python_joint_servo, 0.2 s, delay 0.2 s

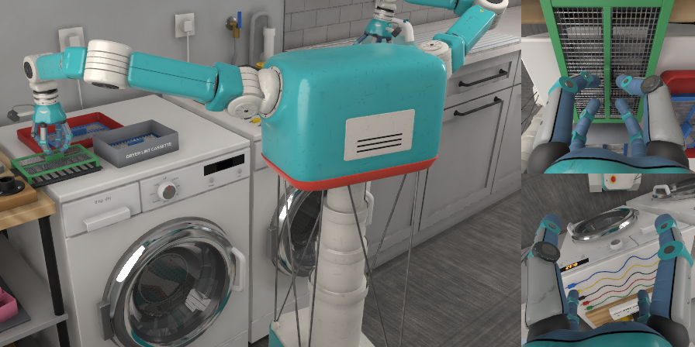R joints 98 92 -66 129 124 -85 19, 323 -265 212, 1 20 -98, 73 67 15, 126, tips 0 -72 124, 72 0 123, 0 72 123, -72 0 123. L joints 38 109 -56 77 -67 76 41, 327 701 68, 0 1 -100, 50 87 1, 32, tips 0 22 123, 22 0 124, 0 -23 123, -23 0 123. Torso joints 383. Base. Camera -1179 785 674, 82 -37 -43, -41 -91 1
right.servo_j([1.707, 1.599, -1.152, 2.259, 2.164, -1.489, 0.333])
right.gripper.move(0.126)
right.move_thumb(0.000, -0.072, 0.124)
right.move_index(0.072, 0.000, 0.123)
right.move_middle(0.000, 0.072, 0.123)
right.move_ring(-0.072, 0.000, 0.123)
left.servo_j([0.665, 1.898, -0.971, 1.343, -1.172, 1.319, 0.712])
left.gripper.move(0.032)
left.move_thumb(0.000, 0.022, 0.123)
left.move_index(0.022, 0.000, 0.124)
left.move_middle(0.000, -0.023, 0.123)
left.move_ring(-0.023, 0.000, 0.123)
torso.move(0.383)
base.move(0.000, 0.000, 0.000)

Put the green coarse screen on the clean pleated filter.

right.move_ring(-0.072, 0.000, 0.124)
left.servo_j([0.633, 1.888, -0.992, 1.358, -1.165, 1.250, 0.714])
left.gripper.move(0.017)
left.move_thumb(0.000, 0.014, 0.123)
left.move_index(0.013, 0.000, 0.123)
left.move_middle(0.000, -0.016, 0.123)
left.move_ring(-0.015, 0.000, 0.123)
